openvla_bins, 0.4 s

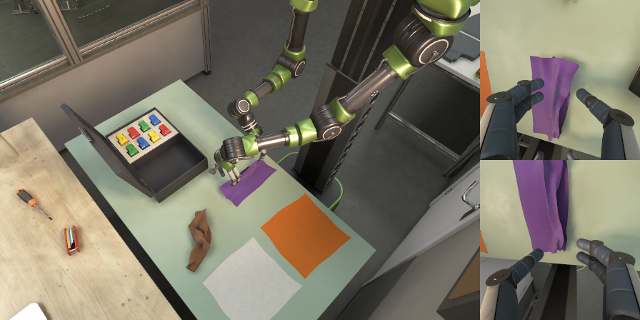R 67 -26 1403, 9 66 74, -71 -48 52, 50, tips 0 -34 146, 12 33 146, -12 33 147. L -49 75 1330, 9 66 74, -71 -48 52, 49, tips 0 34 146, 12 -32 147, -12 -33 147. Base. Camera 2084, 3 -55 -83

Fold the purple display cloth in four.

131 122 113 150 112 139 102 128 128 128 128 128 128 128 128 128 131 123 113 149 111 140 101 128 128 128 128 128 128 128 128 128 128 128 128
